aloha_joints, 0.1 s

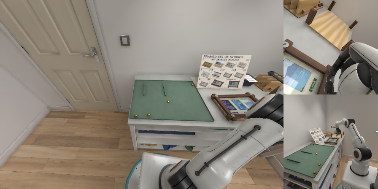R joints 50 39 59 -40 63 25, 524 -634 101, -1 2 -100, 13 -99 -2, 7, tips 25 45 155, 25 84 157, 9 63 92, -14 60 82, -31 58 74. Torso joints 340. Base. Camera 22 166 609, 70 10 -71, 15 -99 0
[0.872, 0.676, 1.027, -0.705, 1.093, 0.428, 0.05, 0.025, 0.045, 0.155, 0.025, 0.084, 0.157, 0.009, 0.063, 0.092, -0.014, 0.060, 0.082, -0.031, 0.058, 0.074, 0.340, 0.000, 0.000, 0.000]

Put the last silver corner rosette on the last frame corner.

[0.921, 0.777, 0.883, -0.695, 1.112, 0.372, 0.00, 0.025, 0.048, 0.153, 0.026, 0.080, 0.155, 0.009, 0.063, 0.092, -0.014, 0.060, 0.081, -0.030, 0.058, 0.075, 0.340, 0.000, 0.000, 0.000]
